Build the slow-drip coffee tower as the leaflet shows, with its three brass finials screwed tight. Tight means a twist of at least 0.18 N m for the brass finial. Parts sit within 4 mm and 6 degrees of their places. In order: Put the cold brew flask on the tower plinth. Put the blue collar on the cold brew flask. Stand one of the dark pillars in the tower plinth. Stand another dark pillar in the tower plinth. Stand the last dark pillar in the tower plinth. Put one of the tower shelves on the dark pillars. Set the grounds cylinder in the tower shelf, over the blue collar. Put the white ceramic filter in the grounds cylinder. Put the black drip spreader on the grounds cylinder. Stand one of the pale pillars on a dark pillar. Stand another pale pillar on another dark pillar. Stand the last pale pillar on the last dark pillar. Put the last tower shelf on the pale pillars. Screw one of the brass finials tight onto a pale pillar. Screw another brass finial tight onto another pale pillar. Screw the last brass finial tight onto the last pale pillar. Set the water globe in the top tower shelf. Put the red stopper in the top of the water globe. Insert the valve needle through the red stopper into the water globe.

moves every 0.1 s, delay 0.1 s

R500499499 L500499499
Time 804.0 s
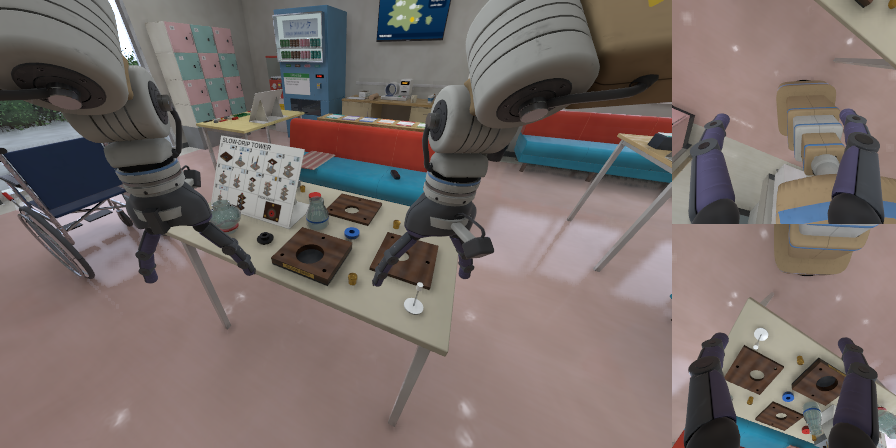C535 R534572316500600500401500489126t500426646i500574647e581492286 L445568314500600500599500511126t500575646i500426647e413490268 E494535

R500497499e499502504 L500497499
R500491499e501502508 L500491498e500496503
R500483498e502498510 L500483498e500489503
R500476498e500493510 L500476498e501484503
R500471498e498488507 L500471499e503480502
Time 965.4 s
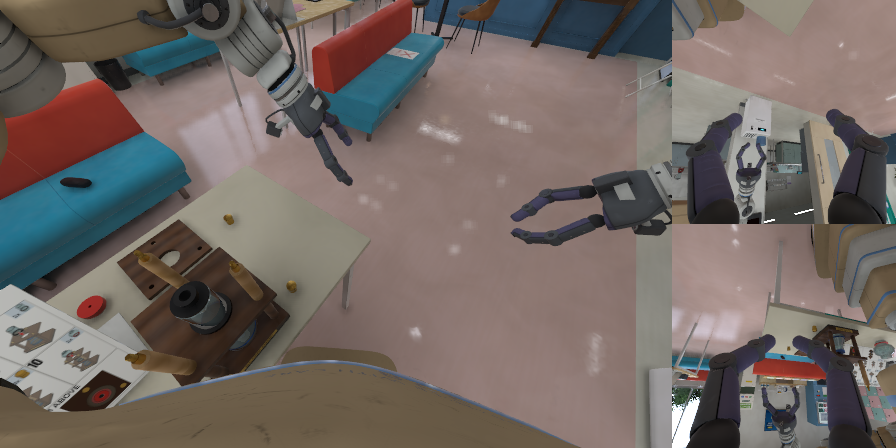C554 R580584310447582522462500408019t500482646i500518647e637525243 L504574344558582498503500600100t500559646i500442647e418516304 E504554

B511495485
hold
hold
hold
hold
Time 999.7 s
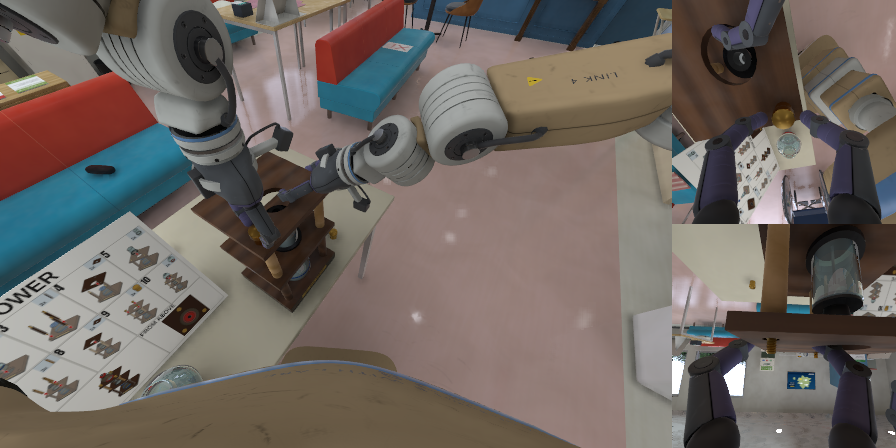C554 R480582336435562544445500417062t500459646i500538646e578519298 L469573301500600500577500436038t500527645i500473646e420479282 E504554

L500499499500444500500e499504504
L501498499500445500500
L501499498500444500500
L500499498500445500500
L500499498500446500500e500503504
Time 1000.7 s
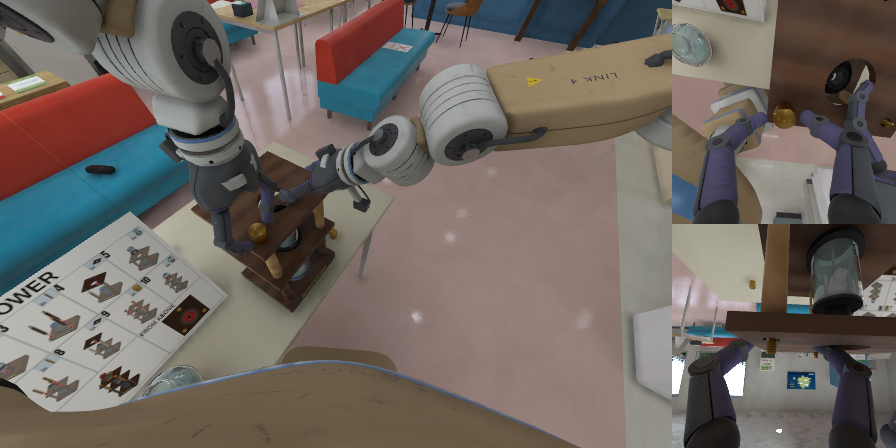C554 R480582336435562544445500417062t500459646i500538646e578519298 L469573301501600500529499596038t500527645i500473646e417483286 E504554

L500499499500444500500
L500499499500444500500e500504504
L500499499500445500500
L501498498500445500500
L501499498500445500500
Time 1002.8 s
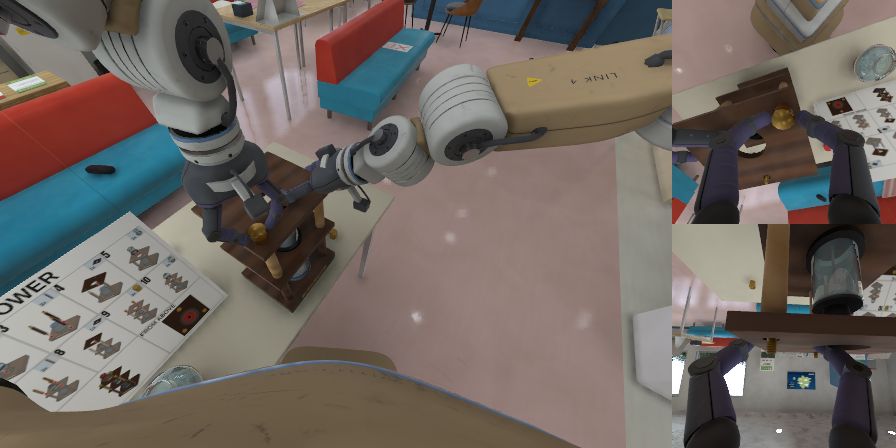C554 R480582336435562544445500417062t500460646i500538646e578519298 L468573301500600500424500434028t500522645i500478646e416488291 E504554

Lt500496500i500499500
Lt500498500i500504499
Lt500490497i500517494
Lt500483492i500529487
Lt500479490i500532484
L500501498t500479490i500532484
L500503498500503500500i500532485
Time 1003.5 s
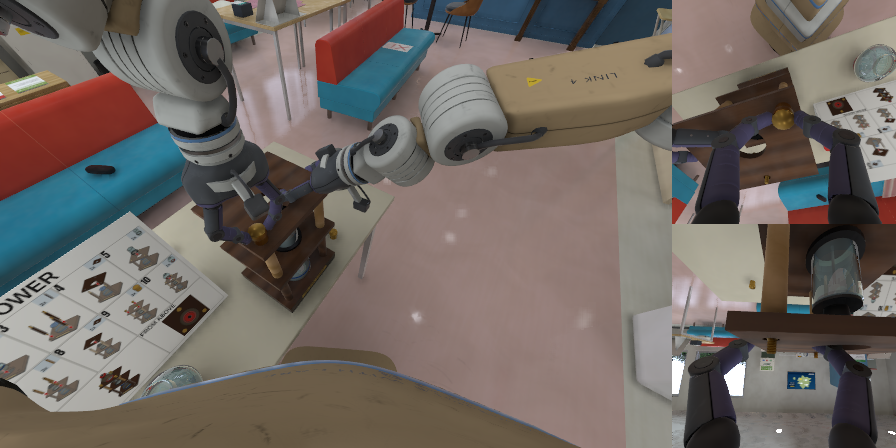C554 R480582336435562544445500417062t500460646i500538646e578519298 L468573301500600500424500435021t500518645i500480646e416488291 E504554

L500503498500520500500t500480491
L500503499500541500500e501499499
L499503499500553500500
L499503499500556500500
L499503499500558500500e502498498
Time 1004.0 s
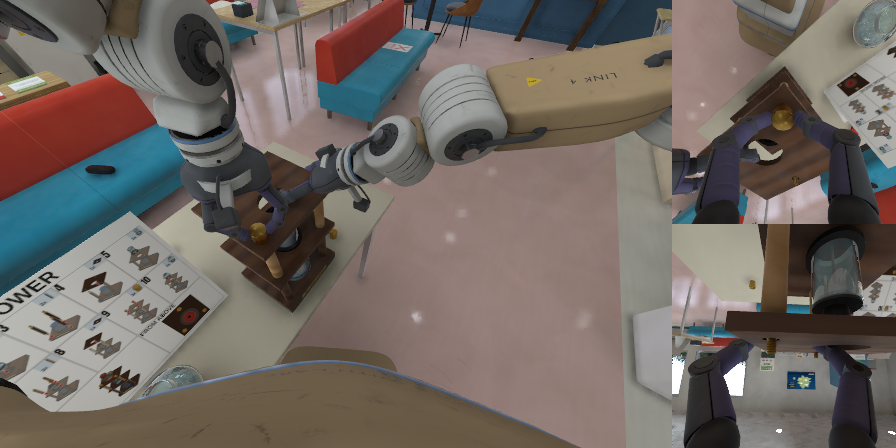C554 R480582336435562544445500417062t500460646i500538646e578519299 L468574301500600500403500476021t500518645i500480646e416488291 E504554

L500503499500558501500
L500503498500557501500
L500503499500558500500
L500503499500557500500e502498498
L500503499500558500500
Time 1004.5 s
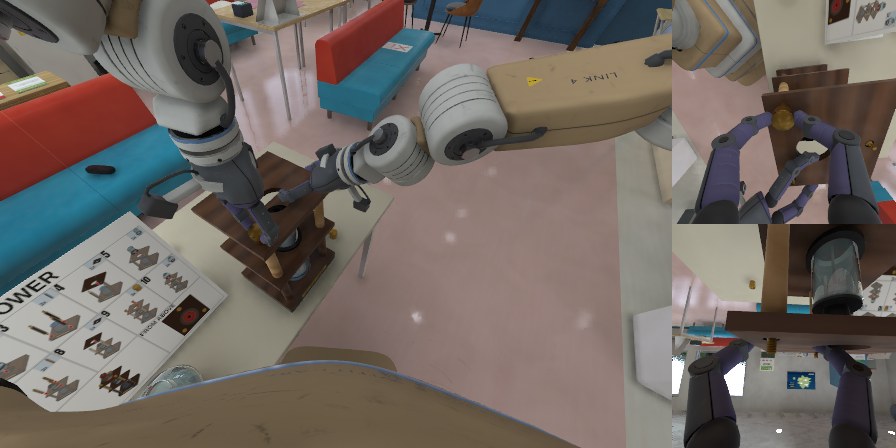C554 R480582336435562544445500417062t500460646i500538646e578519299 L468574301500600500428500569021t500518645i500480646e416486289 E504554

L500503498500557501500
L500503499500558500500
L500503499500557500500e503497498
L500503499500557500500
L500503498501557500500
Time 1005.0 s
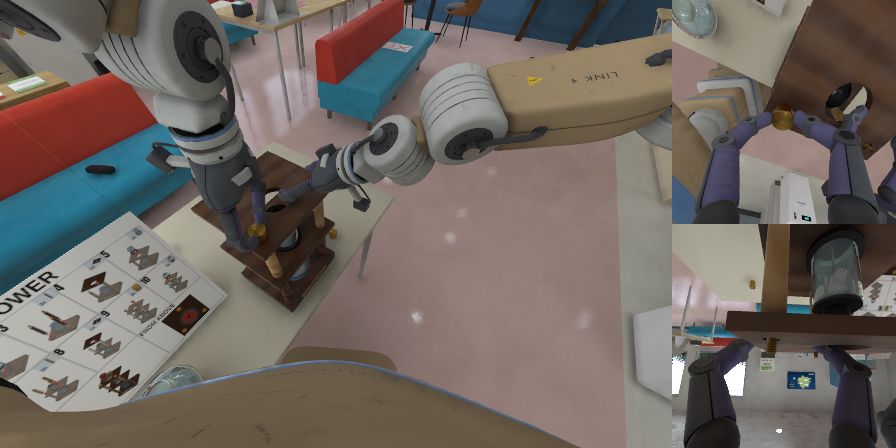C554 R480582336435562544445500417062t500460646i500538646e578519298 L468574301501600500520500598021t500518645i500480646e417484287 E504554

L500503498500558500500
L500503498500558500500e505497498
L500503498500557500500
L500503498501557500500
L500503498500557500500
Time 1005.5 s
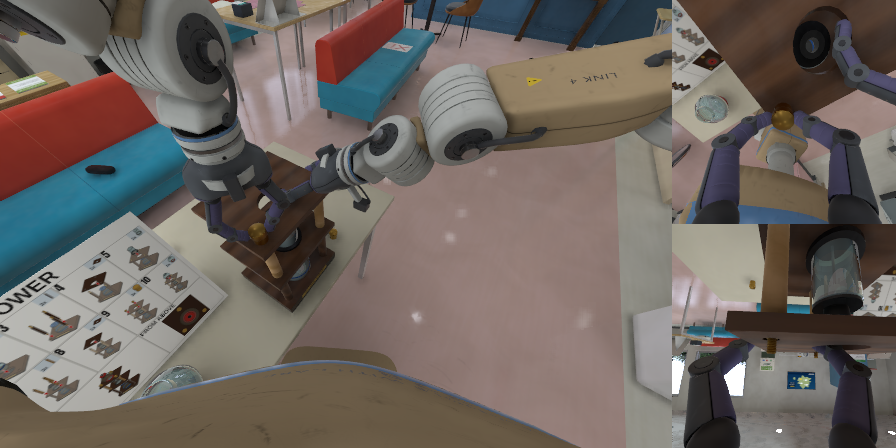C554 R480582336435562544445500417062t500460646i500538646e578519299 L468574301500600500593500536021t500518645i500480646e418482285 E504554

L500503498500557500500e505498498
L500503498500557500500
L500503498500558500500
L500503498500557500500
L500503498500557500500e504497497
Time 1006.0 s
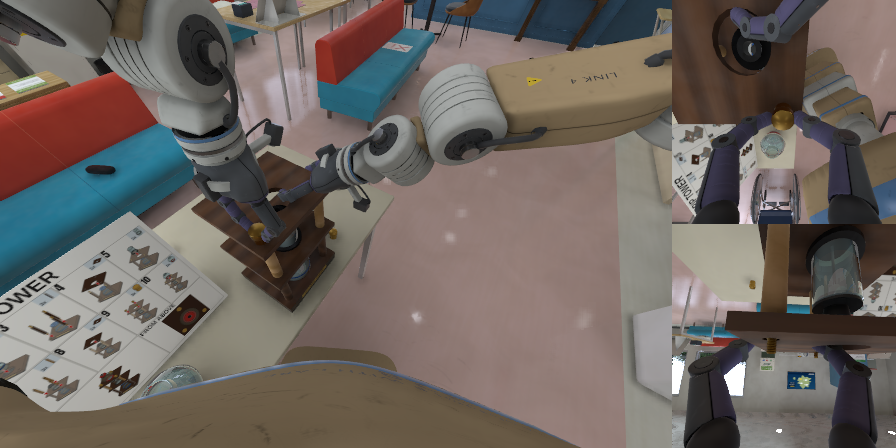C554 R480582336435562544445500417062t500460646i500538646e578519299 L469574301500600500580500440021t500518645i500480646e419480283 E504554

L500503498500554500500
L500500498500537500500
L499498498500517500500
L500498498
L500498498
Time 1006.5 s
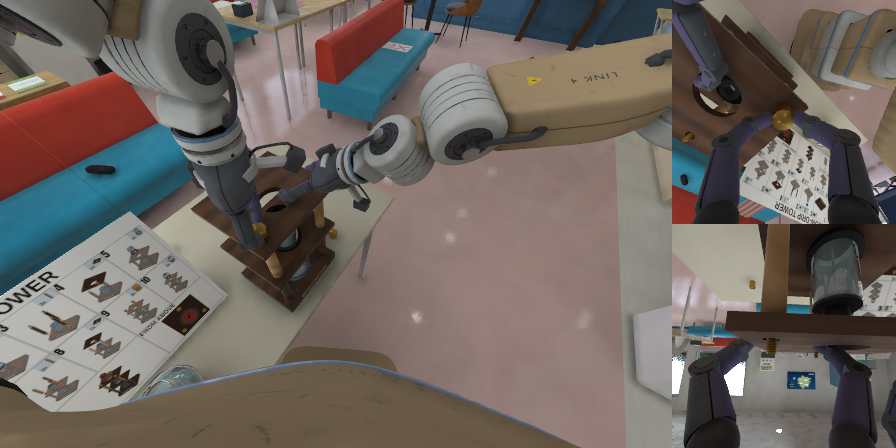C554 R480582336435562544445500417062t500460646i500538646e578519298 L469574301500600500520500402021t500518645i500480646e420478281 E504554

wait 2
Lt500482492i500529487
Lt500492497i500514496
Lt500501500i500499500
Lt500503500i500498500
Lt500504500i500496500
Lt500506500i500495500
Lt500506500i500495500
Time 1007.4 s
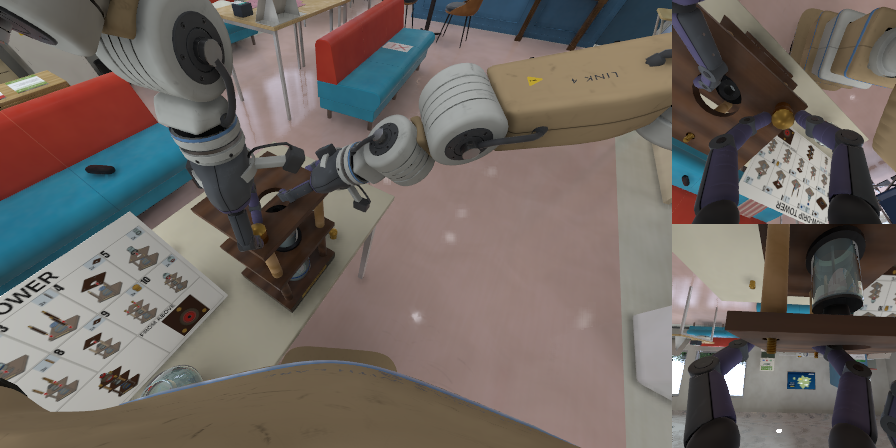C554 R480582336435562544445500417062t500460646i500538646e578519298 L469573301500600500519500402029t500522645i500477646e420478281 E504554

Li500497500
Lt500502500
L500499499500484500500t500501501
L500499499500462500500
L500499499500448500500e499504505
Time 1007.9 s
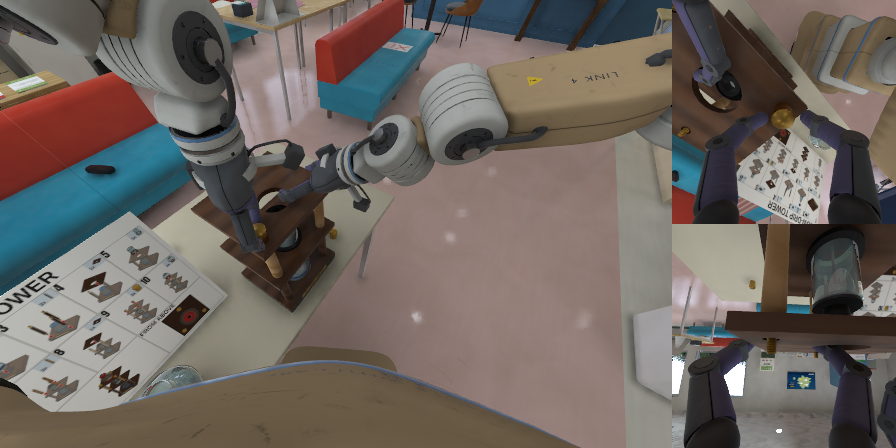C554 R480582336435562544445500417062t500460646i500538646e578519298 L468573301500600500534500406038t500527646i500473646e420478281 E504554

L501498499500445500500
L501498498500444500500
L500499498500443500500
L500499499500443500500e500504504
L500499499500443500500
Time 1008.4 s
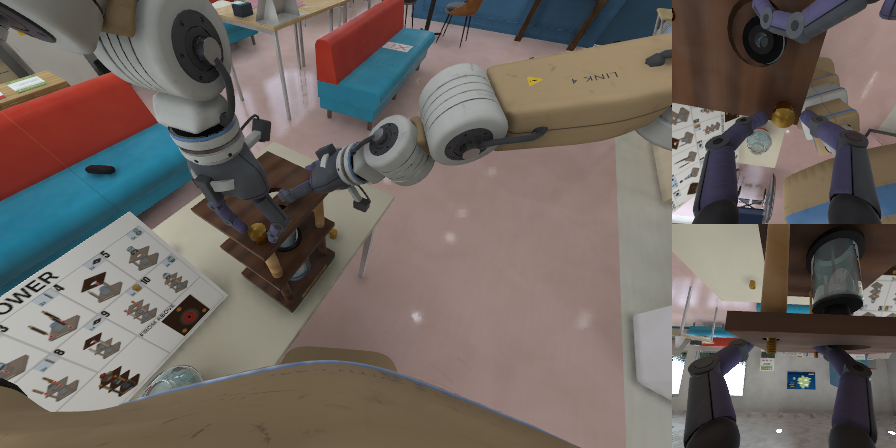C554 R480582336435562544445500417062t500460646i500538646e578519298 L468573301500600500597500477038t500528646i500473646e418480284 E504554

L500499499500444501500
L500499498500445500500
L501499499500444500500e500503504
L501499499500443500500
L501499499500443500500
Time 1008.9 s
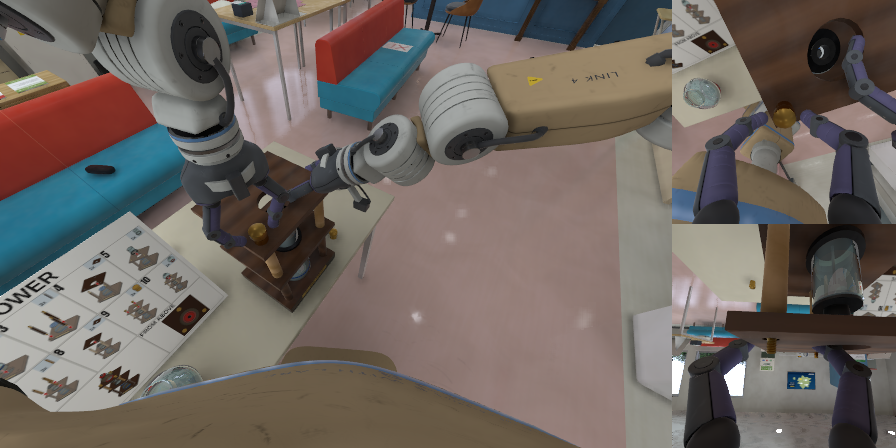C554 R480582336435562544445500417062t500460646i500538646e578519298 L468574301500600500571500570038t500528646i500473646e417482285 E504554

L500499498500443500500
L500499498500444500500e500504504
L500499498500443500500
L501499499500443500500
L500499499499444500500e501504504
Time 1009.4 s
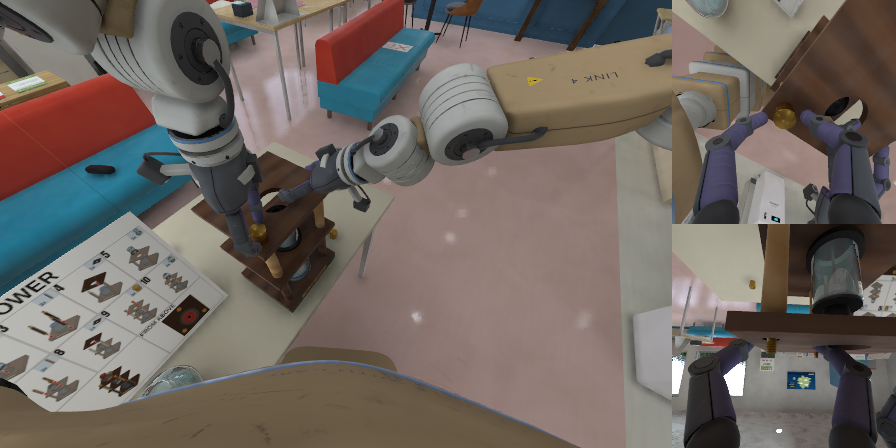C554 R480582336435562544445500417062t500460646i500538646e578519298 L468574301501600501478500598038t500528646i500473646e417484287 E504554

L500499499499444500500
L500498498500444500500
L501499498500444500500
L501499499500443500500e501504504
L500499499500444500500
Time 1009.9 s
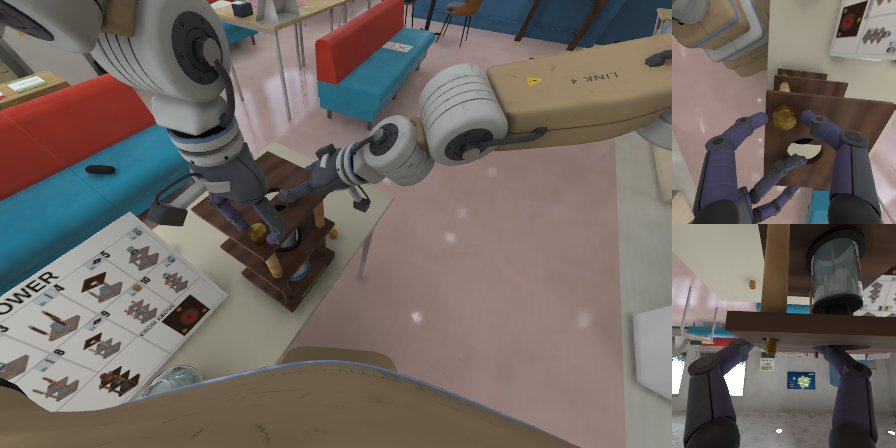C554 R480582336435562544445500417062t500460646i500538646e578519298 L468574301500600500406500533038t500528646i500473646e416486290 E504554

L500498499500444500500
L500499499500443500500
L501499499500444500500e501503503
L501499498500459500500
L500498498500482500500
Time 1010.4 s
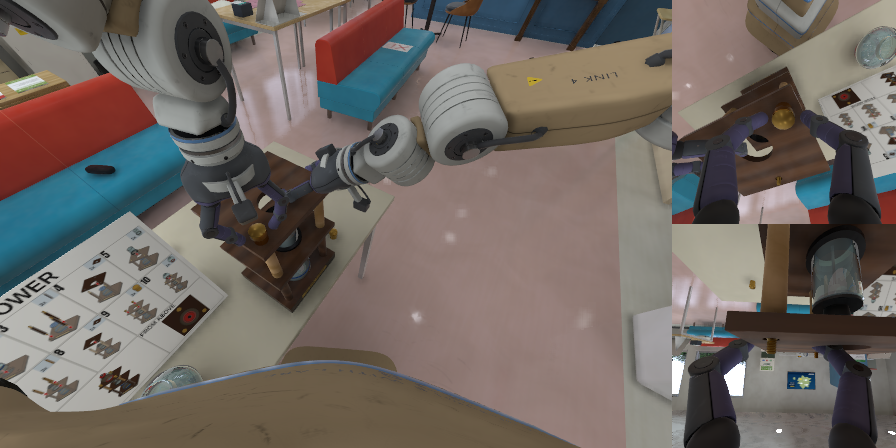C554 R480582336435562544445500417062t500460646i500538646e578519298 L468574301500600500420500440038t500528646i500473646e416488291 E504554

hold
L500499499500500500500
Lt500497500i500502500
Lt500495500i500504500
Lt500495500
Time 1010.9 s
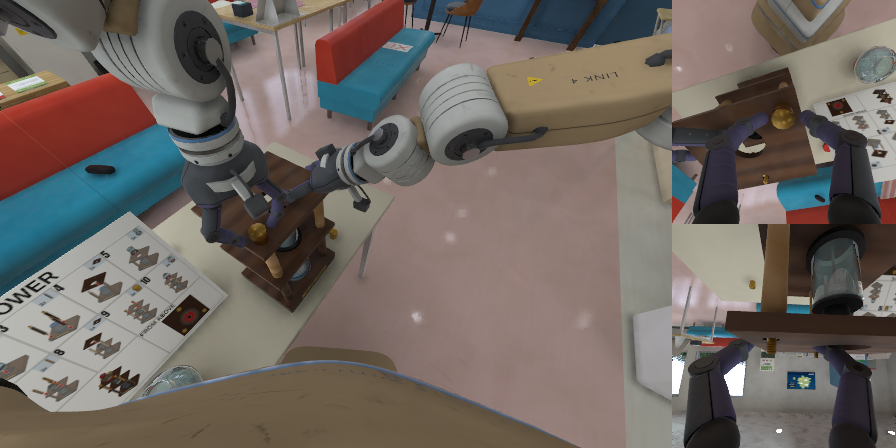C554 R480582336435562544445500417062t500460646i500538646e578519298 L468573301500600500425500433036t500526646i500474646e416488291 E504554

Lt500495500i500504500
Lt500495500i500504500
Lt500495500i500504500
Lt500497500i500499500
Lt500494497i500509497
Lt500486494i500522492
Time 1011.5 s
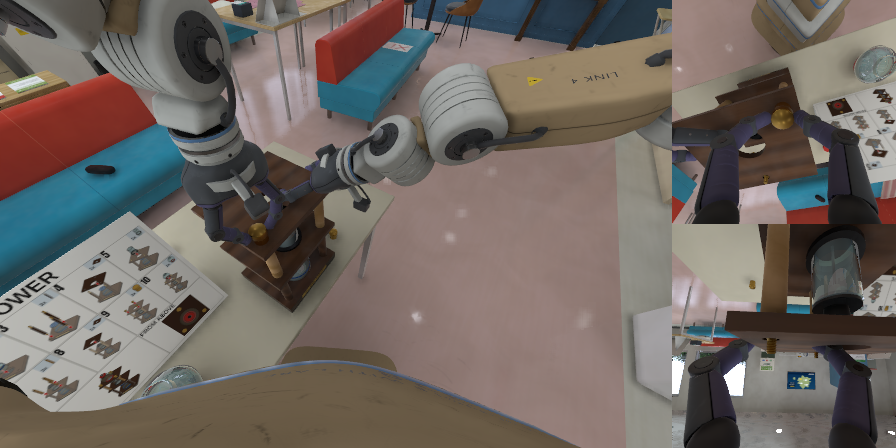C554 R480582336435562544445500417062t500459646i500538646e578519298 L468573301500600500425500434025t500519647i500477647e416488291 E504554

Lt500479490i500533485
Lt500479490i500532485
L501500499t500478490i500532485
L501503499i500531485
L500504498500516500500t500484493i500524490
L500503498500538500500t500482493i500527489
L500503499500552500500t500480491i500530486e502499499
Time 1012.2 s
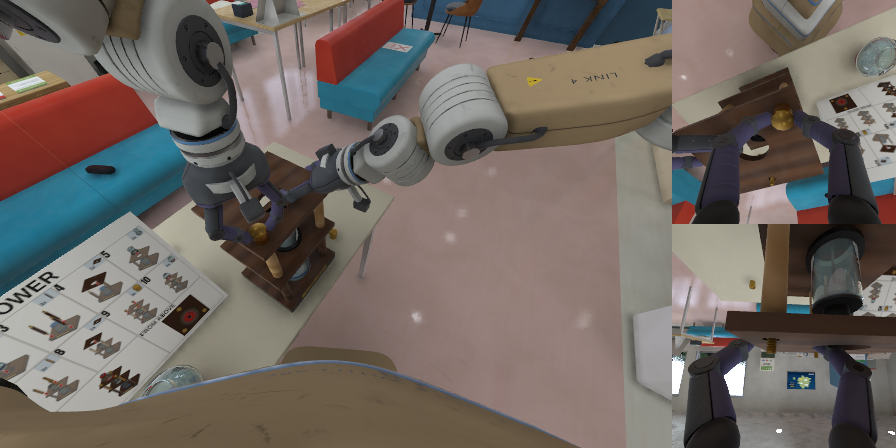C554 R480582336435562544445500417062t500460646i500538646e578519299 L468574301500600500416500445021t500518645i500480646e416489292 E504554

L500503499500557501500t500479490i500532485
L500503499500557501500
L500503499500558500500e502498499
L500503498500556500500t500479491i500531485
L500503498500556500500
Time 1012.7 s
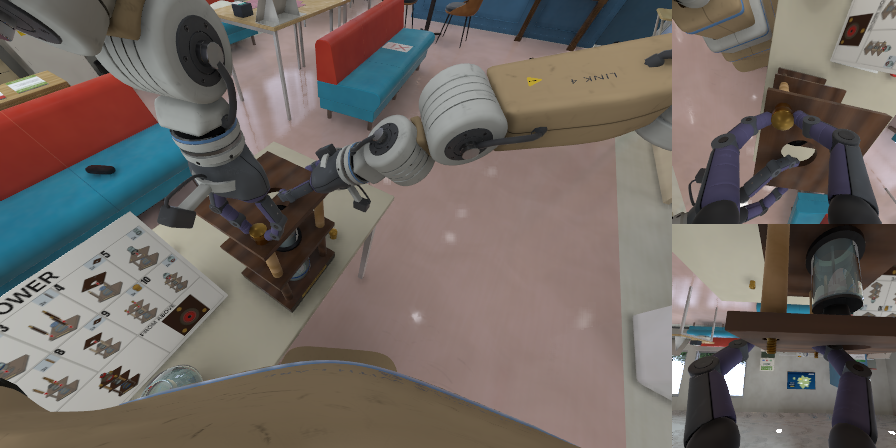C554 R480582336435562544445500417062t500460646i500538646e578519299 L468574301500600500408500540021t500517645i500480646e416487290 E504554

L500503498500558501500
L500503498500557501500e503498498
L500503498500557500500
L500503498500557500500
L500503498500558500500e504497498
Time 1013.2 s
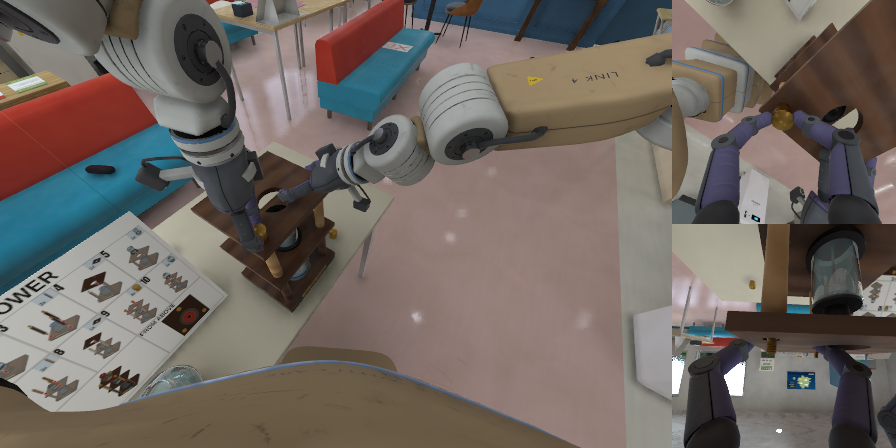C554 R480582336435562544445500417062t500460646i500538646e578519299 L468574301501600500485500599021t500518645i500480645e417485288 E504554

L500503498500557501500
L500503498500557501500
L500503498500558500500
L500503498500557500500e502498498
L499503497500557500500
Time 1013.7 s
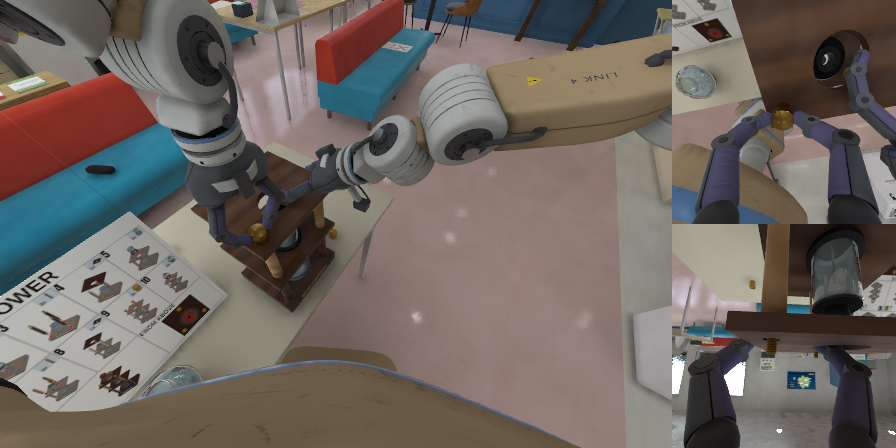C554 R480582336435562544445500417062t500460646i500538646e578519299 L468574301500600500575500566021t500518645i500480645e418483287 E504554

L499503497500557500500
L500503498500557500500
L499503498500558501500e505497498
L499503498500558501500
L499503497500557500500
